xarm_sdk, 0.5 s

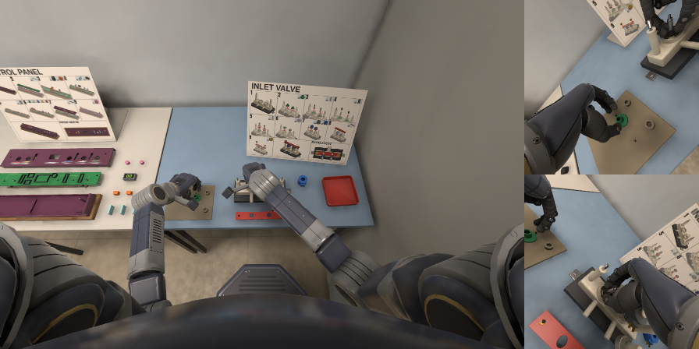R 453 41 74, 0 0 -100, 95 30 0, 9, tips 15 33 124, 23 57 125, 7 55 126, -10 40 66, -21 39 59. L 425 252 50, 0 -1 -100, -96 28 0, 27, tips 15 -26 124, 23 -68 126, 6 -68 125, -10 -40 66, -21 -40 60. Base. Head 0 62. Camera 97 1 817, 47 0 -88, 0 -100 0
right.set_servo_cartesian([452.9, 40.9, 73.8, 179.9, -0.1, 107.7])
right.set_gripper_position(75)
right.move_thumb(15.4, 32.7, 124.3)
right.move_index(23.5, 57.0, 125.3)
right.move_middle(6.7, 55.4, 125.7)
right.move_ring(-9.8, 40.2, 65.8)
right.move_little(-21.3, 39.1, 59.4)
left.set_servo_cartesian([424.6, 252.1, 49.8, -180.0, -0.3, -106.1])
left.set_gripper_position(236)
left.move_thumb(15.1, -25.9, 124.0)
left.move_index(23.4, -67.5, 125.5)
left.move_middle(6.3, -67.6, 125.5)
left.move_ring(-10.0, -40.2, 66.1)
left.move_little(-21.5, -39.5, 59.5)
base.move(0.0, 0.0, 0.0)
head.move(0.0, 61.9)

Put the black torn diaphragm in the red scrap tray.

right.set_servo_cartesian([453.0, 40.8, 73.5, 179.9, -0.1, 107.7])
right.set_gripper_position(0)
right.move_thumb(16.2, 40.4, 122.3)
right.move_index(23.7, 53.9, 124.7)
right.move_middle(5.9, 50.6, 124.4)
right.move_ring(-9.8, 40.2, 62.8)
right.move_little(-21.3, 39.1, 56.4)
left.move_thumb(15.3, -25.9, 124.0)
left.move_index(23.4, -66.9, 125.6)
left.move_middle(6.2, -67.5, 125.5)
left.move_ring(-10.1, -40.3, 66.0)
left.move_little(-21.1, -39.7, 59.7)
base.move(-0.1, 0.2, 0.0)
head.move(-0.2, 61.9)
